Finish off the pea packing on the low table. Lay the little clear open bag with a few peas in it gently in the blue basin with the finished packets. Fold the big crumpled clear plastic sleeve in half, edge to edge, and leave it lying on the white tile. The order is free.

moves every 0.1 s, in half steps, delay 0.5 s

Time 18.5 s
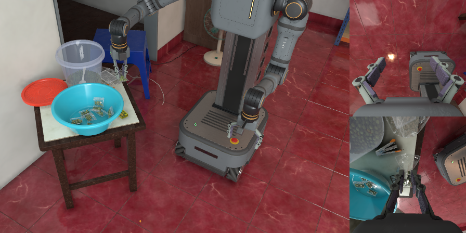C541 R449725580500600500592500540017e474673658 L582751500500600500414500550106e622710568

hold
hold
hold
hold
hold
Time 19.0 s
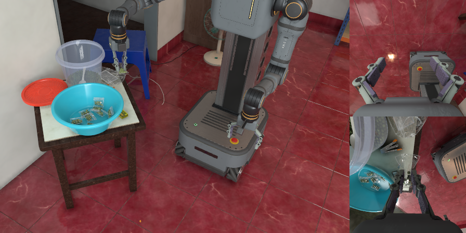C541 R449718580500600500592500540017e472669658 L582750500500600500414500550106e622710568

hold
R500498500500498500500
R497498493499494502500
R493496484499488502500
R489494472498480503500
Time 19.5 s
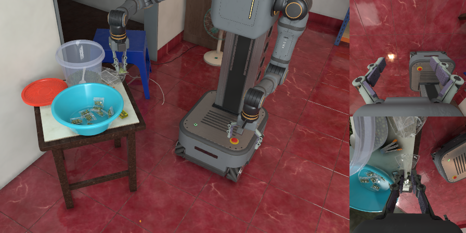C541 R449718580501600500592499540017e472669658 L582750500500600500414500550106e622710568

R485494463497472505500
R481494454497466505500
R478492447496462507500
R477492442496460507500
R475492441496458507500
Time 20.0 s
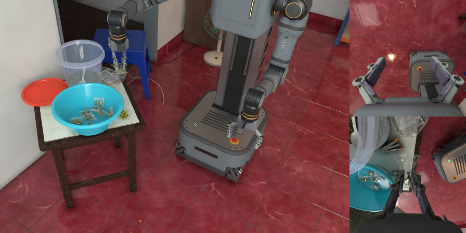C541 R448718579500600499590500544017e473674654 L582750500500600500414500550106e622710568

R475492441496458507500
R475492441495458509500
R475492441493458508500
R475492441493458508500
R474492442493458508500
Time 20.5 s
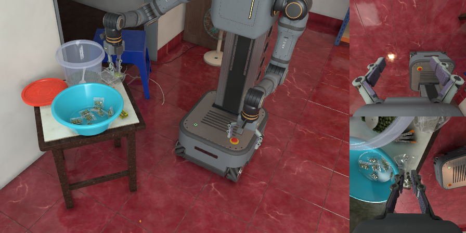C541 R444717568497600496575505566017e478686638 L582750500500600500414500550106e622710569

R475492441495458509500
R475492441495458509500
R475490441495458509500
R474490442494458506500
R474494442494458506500
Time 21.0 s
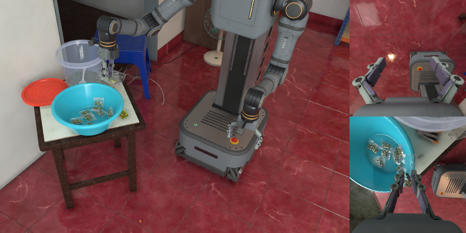C541 R438716554496599491550510586017e481689622 L582750500500600500414500550106e622710569

R475510445494460506500
R478530447495464509500
R485556463496476507500
R492574479497486505500
R496586491
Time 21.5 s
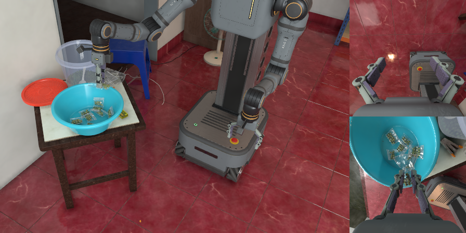C541 R432715541495599486520515597017e482686609 L582750500500600500414500550106e622710569

R498588496
R499588497
R501582498
R502570501
R501554503
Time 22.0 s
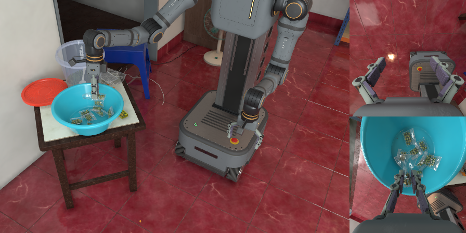C541 R429725532495598482498518598017e484685603 L582751500500600500414500550106e622710569

R499540502
R502530501500500500522
R502518501
R502506501
R502496501
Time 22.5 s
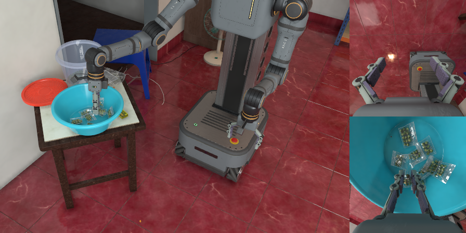C541 R428743531495598482498518598017e487687602 L582751500500600500414500550106e622710569

R502490501
hold
hold
hold
hold
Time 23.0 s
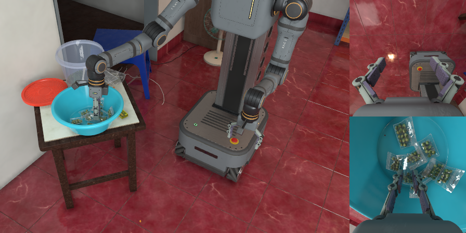C541 R428748531495598482498518598035e487687601 L582751500500600500414500550106e622710569

hold
hold
hold
hold
hold
